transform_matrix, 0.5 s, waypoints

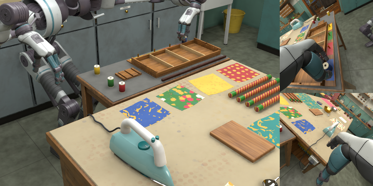R 603 -574 188, 0 0 -100, 100 0 0, 119, tips 21 -14 152, 30 130 154, 6 130 155. L 658 391 53, -2 2 -100, -9 100 2, 41, tips 22 -27 153, 30 -88 154, 5 -89 154. Base. Camera 1597 -1317 808, -51 69 -51, 80 60 0
right matrix: 0.001 1.000 0.000 0.603 1.000 -0.001 0.000 -0.574 0.000 0.000 -1.000 0.188; gripper: 0.119; thumb: 0.021 -0.014 0.152; index: 0.030 0.130 0.154; middle: 0.006 0.130 0.155
left matrix: -0.996 -0.085 -0.024 0.658 -0.086 0.996 0.019 0.391 0.022 0.021 -1.000 0.053; gripper: 0.041; thumb: 0.022 -0.027 0.153; index: 0.030 -0.088 0.154; middle: 0.005 -0.089 0.154
base: 0.000 0.000 0.000

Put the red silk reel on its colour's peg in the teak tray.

left matrix: -0.996 -0.085 -0.024 0.658 -0.086 0.996 0.019 0.391 0.022 0.021 -1.000 0.059; gripper: 0.046; thumb: 0.022 -0.025 0.153; index: 0.030 -0.091 0.154; middle: 0.005 -0.091 0.155
